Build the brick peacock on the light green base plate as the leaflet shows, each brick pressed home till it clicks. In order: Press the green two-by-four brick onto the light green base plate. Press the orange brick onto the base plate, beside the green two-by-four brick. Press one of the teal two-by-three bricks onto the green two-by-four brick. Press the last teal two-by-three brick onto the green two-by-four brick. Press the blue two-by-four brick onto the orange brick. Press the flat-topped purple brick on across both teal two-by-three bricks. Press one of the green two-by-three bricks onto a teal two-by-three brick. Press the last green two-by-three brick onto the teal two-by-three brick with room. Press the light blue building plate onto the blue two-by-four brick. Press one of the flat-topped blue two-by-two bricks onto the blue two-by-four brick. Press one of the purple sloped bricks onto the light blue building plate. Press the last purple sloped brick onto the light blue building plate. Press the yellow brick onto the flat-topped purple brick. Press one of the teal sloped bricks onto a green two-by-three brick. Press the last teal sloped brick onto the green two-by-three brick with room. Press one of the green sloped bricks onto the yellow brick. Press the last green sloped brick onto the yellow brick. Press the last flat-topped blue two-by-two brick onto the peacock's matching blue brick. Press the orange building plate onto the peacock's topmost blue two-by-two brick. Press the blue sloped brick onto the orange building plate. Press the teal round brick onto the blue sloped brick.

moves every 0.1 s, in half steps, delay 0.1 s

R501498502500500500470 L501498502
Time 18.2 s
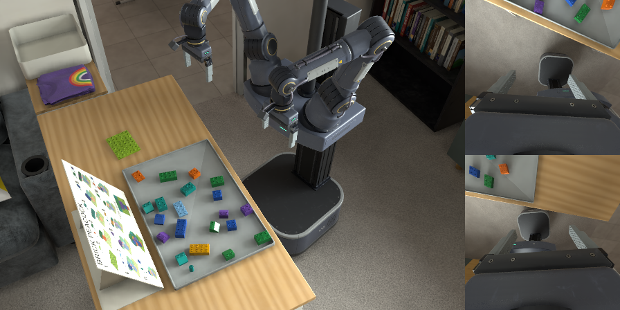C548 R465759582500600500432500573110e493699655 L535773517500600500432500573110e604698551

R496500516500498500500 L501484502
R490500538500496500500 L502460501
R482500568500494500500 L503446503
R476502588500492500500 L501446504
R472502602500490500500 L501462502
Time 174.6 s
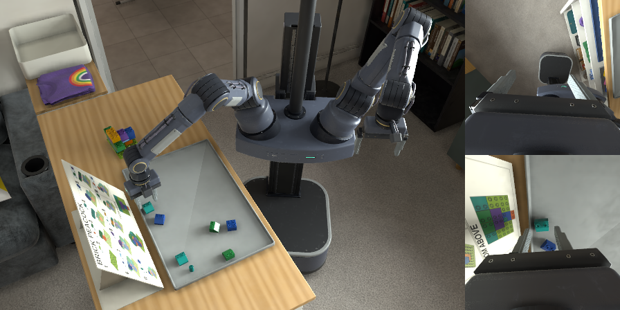C548 R423826486500600500583500556049e482725516 L608762490500600500400500505110e635698563

R499498502
hold
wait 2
R501512502
R500526500
R502530499
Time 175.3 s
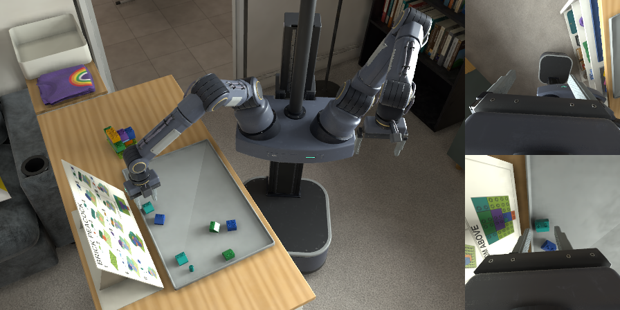C548 R423827486500600500583500556049e481726515 L608762490500600500400500505110e635698563

R502522499
R501510504
R501502504
hold
R501498502500500500460
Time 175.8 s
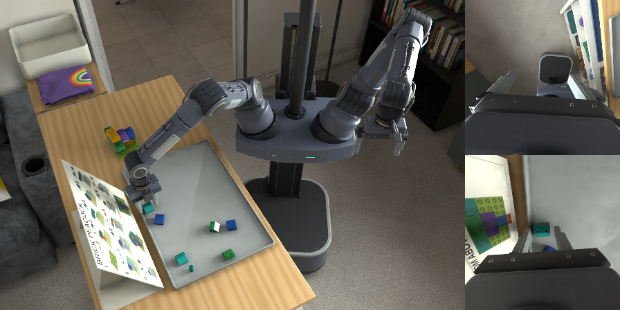C548 R423832486500600500583500556049e480728514 L608762490500600500400500505110e635698563

R501498502500500500460
R501498502500500500460
R501498502500500500460
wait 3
R502500501
hold
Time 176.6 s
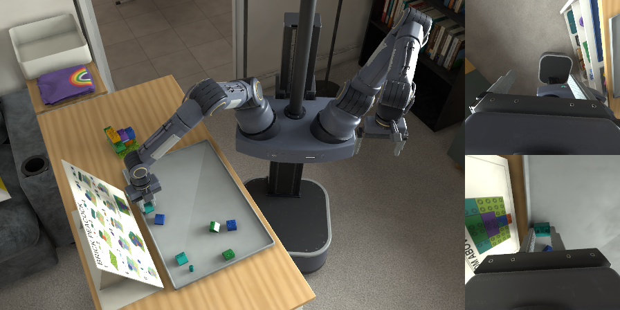C548 R423832486500600500583500556031e480728514 L608762490500600500400500505110e635698563

hold
R501478502
R498454507
R490442522
R481444541
R467448564500498500500
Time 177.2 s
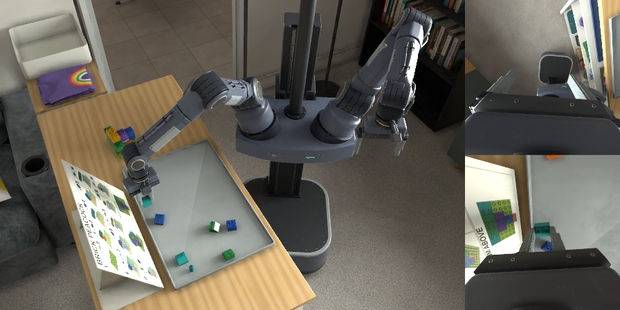C548 R421821490500600500583500556031e481722519 L608762489500600500400500505110e635698563

R457456581
R455462588
R454466591
R453470589500498500500
R454474591
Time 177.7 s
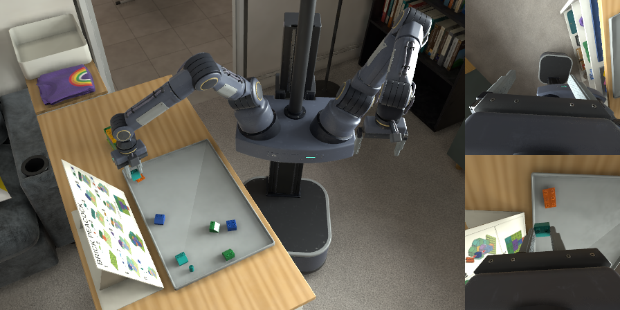C548 R408811512500600500582500558031e474715531 L608762490500600500400500505110e635698563

R452478593e472496531
R452484593e470502525
R452488591
R452492593
R454498591
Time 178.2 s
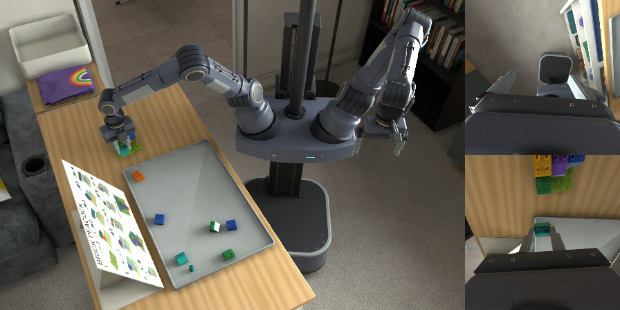C548 R393808539500600500582500558031e465715540 L608762490500600500400500505110e634698563

R459504581501498502500
R472512560
R483514534
R492510517
hold
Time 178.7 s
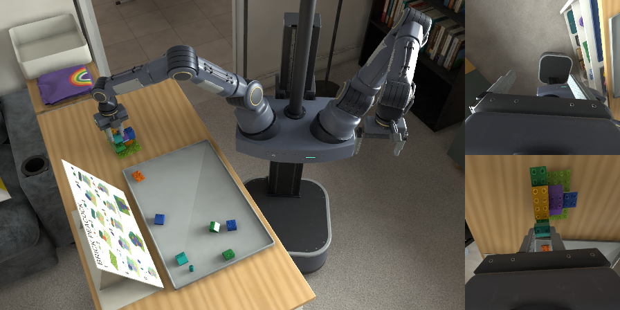C548 R387811550500600500581500559031e458718543 L607762489500600500400500505110e634698563

hold
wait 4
R505498503
hold
hold
hold
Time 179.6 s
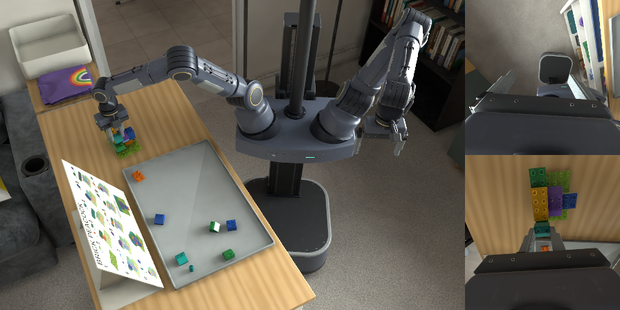C548 R388811550500600500581500559031e458718543 L608762489500600500400500505110e634698563

R501502502
R501506502
R501510502
R501512502
R501512502
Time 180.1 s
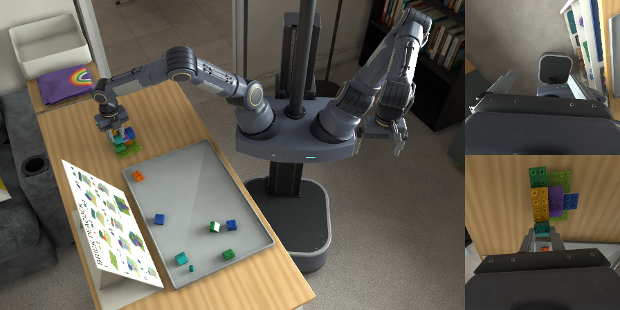C548 R387813550500600501581500559031e457719542 L608762489500600500400500505110e634698563

R501512504
R501508504
R499506504
hold
R501502502
